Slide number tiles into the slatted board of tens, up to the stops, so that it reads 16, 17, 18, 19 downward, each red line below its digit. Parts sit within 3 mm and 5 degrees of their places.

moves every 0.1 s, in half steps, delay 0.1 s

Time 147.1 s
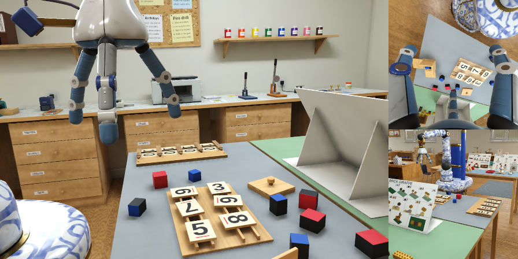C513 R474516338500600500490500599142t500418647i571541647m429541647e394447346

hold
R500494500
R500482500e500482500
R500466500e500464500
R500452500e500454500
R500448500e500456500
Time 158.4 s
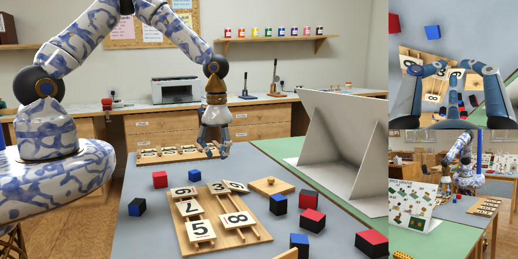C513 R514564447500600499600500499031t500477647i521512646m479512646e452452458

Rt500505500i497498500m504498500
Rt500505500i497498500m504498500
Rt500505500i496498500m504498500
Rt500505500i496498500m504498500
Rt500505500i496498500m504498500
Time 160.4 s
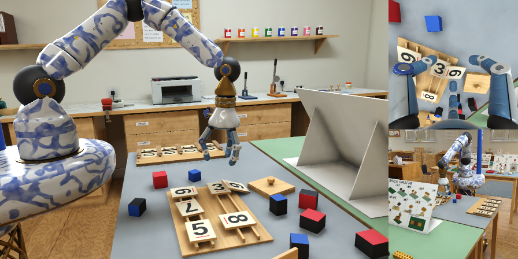C513 R518567443492600498600508505073t500455647i538522647m462522647e458457457

R513508488499494511500
R513510488501492510500
R513510488500492508500
R513510488500494508500
R513508488499494509500
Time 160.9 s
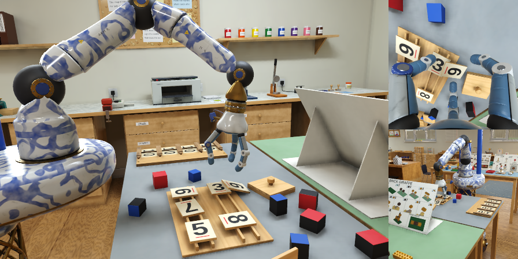C513 R521569440484599497598517512076t500454647i540523647m460523647e465463455

R512508486500492508500
R513510488500492508500
R513510488500494508500
R513510488501494510500
R515508487501494510500
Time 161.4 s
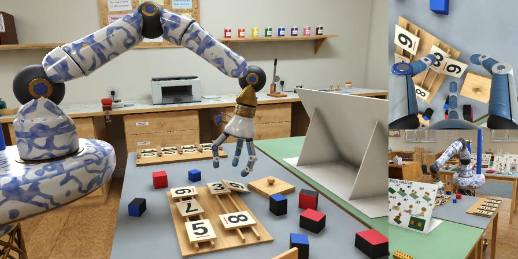C513 R524571437477597495596524517076t500454647i540523647m460523647e471469452

R515508487500494508500
R513510488500492508500
R511510488500494508500
R509508489500494508500
R508506491500496506500
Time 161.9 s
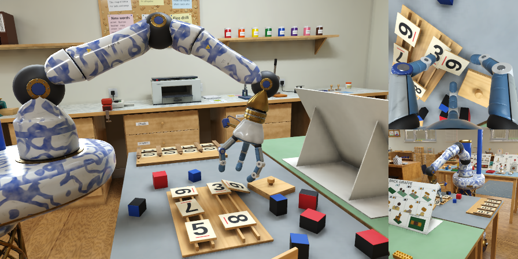C513 R527574433469595494592532523076t500454647i540523647m460523647e476477449

R506504494501498504500
hold
hold
hold
hold
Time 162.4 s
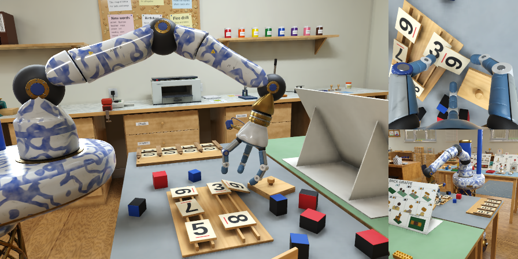C513 R528575432465594494590535525076t500454647i540523647m460523647e479481447

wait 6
R499500498
hold
hold
hold
R497508499
R495518497498498501500
R492526496
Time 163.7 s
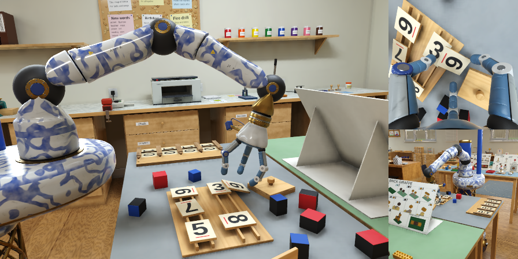C513 R528576431465594493590535525076t500454647i540523647m460523647e479481447

R491530497498500501500
R491528497
R491520499
R494512500
R496508499
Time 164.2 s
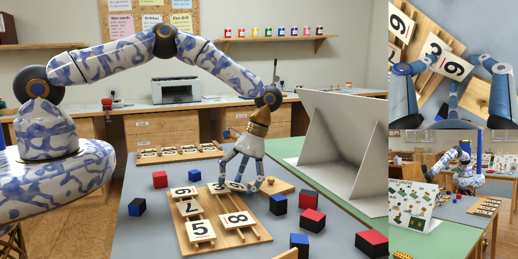C513 R526583431465593492590536525076t500454647i540523647m460523647e479483448

hold
hold
R498504501501500496500
R496502501499500490500t500503500i498499500m502499501
R494502502500500492500t500504499i496498499m504498500
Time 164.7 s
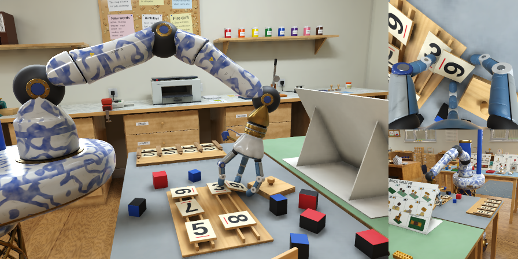C513 R526583431468594492591533525075t500454647i540523647m461522646e479482448

Rt500507499i491495499m509496499
Rt500510498i487493497m513493497
Rt500501501i499500501m501500501
Rt500500501i499500501m501500501
Rt500503500i495497500m506497500
Rt500508498i490494497m511494497
Rt500509498i489494497m511494497
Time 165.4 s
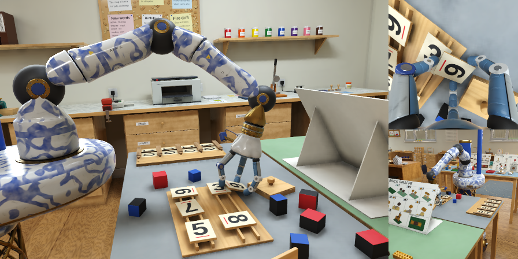C513 R525583431470595492592531525063t500460647i534520647m466520647e477480449

R500494500t500508498
R501484502
R499466509
R496452520501500497500e479468515
R494438540502502493500
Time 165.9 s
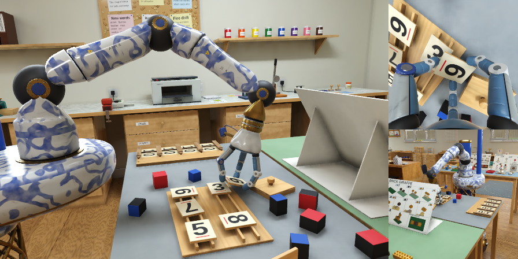C513 R525580432470595492592531525059t500462646i533518646m467518646e476478450

R489434560501502491500
R485442580501502491500
R482456596501502489500
R480474609503504489500
R478488618503504489500
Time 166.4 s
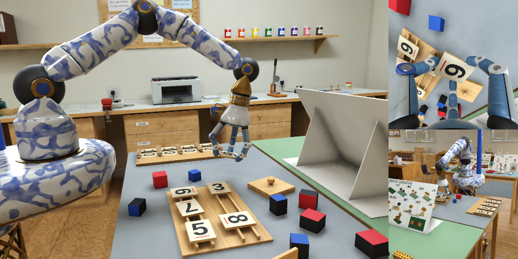C513 R522565451479598494595522524059t500462646i533518646m467518646e466466458

R479498620503504491500e457496551
R477500620503504489500t500506499i489496498
R477500620503504489500
R476500618503502489500
R479510615505502488500
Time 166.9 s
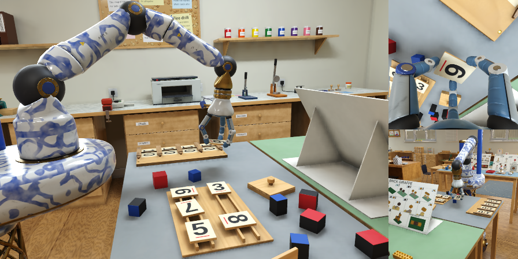C513 R517564483489599496597512520059t500462646i533518646m467518646e454464470

R478520610505504488500
R481530594505504488500
R485536574503502491500i489496497m511496497
R491534551502502493500
R494526529
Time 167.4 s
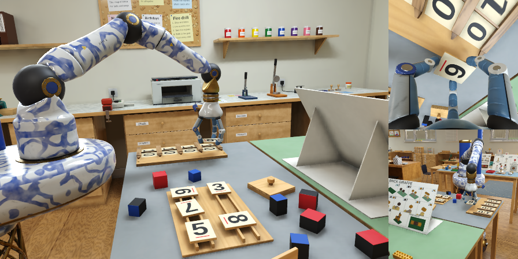C513 R512571507498600499598502518059t500462646i533518646m467518646e448469480

R497514511
hold
R500500500502500499500
hold
hold
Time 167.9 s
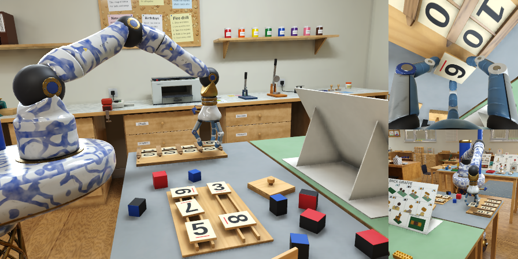C513 R512574510499600500598501518059t500462646i533519646m467518646e447472482

R503506501
R505514503
R508522504
R509526503499498498500
R507526502e505522509
